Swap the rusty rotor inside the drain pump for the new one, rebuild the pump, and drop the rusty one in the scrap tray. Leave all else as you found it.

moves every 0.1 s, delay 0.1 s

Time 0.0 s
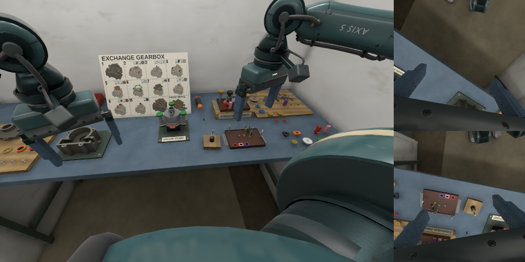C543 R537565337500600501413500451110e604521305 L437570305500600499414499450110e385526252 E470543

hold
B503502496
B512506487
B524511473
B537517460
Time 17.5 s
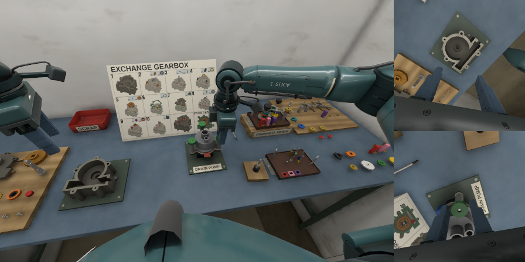C545 R517598338500600500499500400035e587538311 L411572310500600500555500417058e366530251 E491545

hold
hold
hold
R500500500500475500465
R500500500500451500500
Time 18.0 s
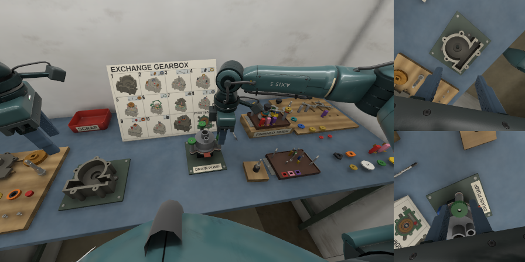C545 R517598338500600500496500400035e587538311 L411572310500600500555500417058e366530251 E491545

R500500500500439501500
R500500500500438501500e502498499
R500500499500438501500
R500500499500438501500
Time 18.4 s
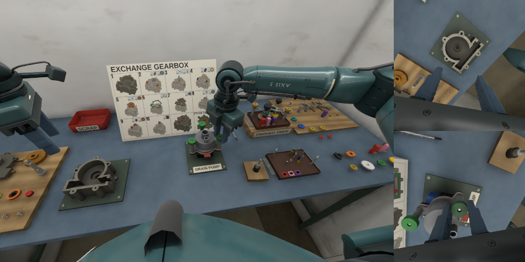C545 R517598338500600500567500426027e587538311 L411572310500600500555500417058e366530251 E491545

R500500499500438501500
R500500499500438501500
R500500499500438502500e502500499
R500500499500438502500
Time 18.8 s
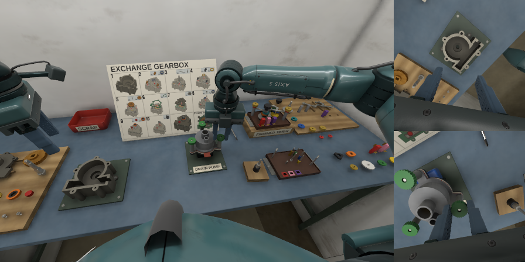C545 R517598338501600500600499504027e587539311 L411572310500600500555500417058e366530251 E491545

R501500499500438502500
R501500499499438501500
R501500499499438501500e502500499
R501500499499438501500
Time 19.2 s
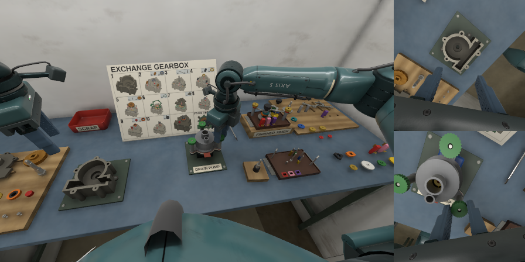C545 R517598338500600501560499580027e587539311 L411572310500600500555500417058e366530251 E491545

R501500499499438501500
R501500500499438501500
R501500500499438501500e502499499
R501500500499438501500
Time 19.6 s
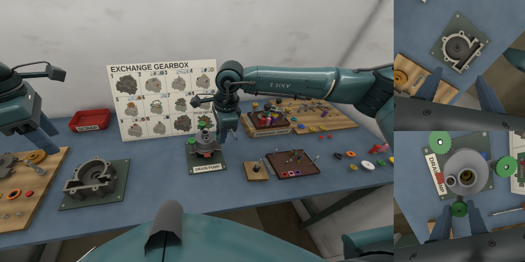C545 R517598338500600501476499597027e587539311 L411572310500600500555500417058e366530251 E491545

R501501500499438500500
R501501500500439500500
R501501500500438500500
R501501500500438500500e500499500
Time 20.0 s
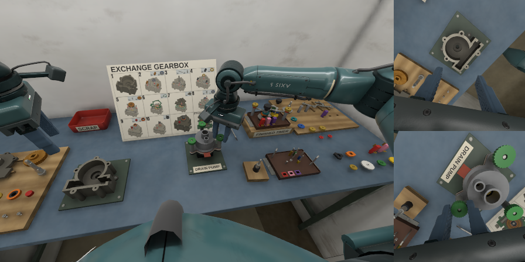C545 R517598338500600500410500543027e587539311 L411572310500600500555500417058e366530251 E491545

R501501500500438501500
R501501500500438501500
R500501500500438501500
R500501500500442501500
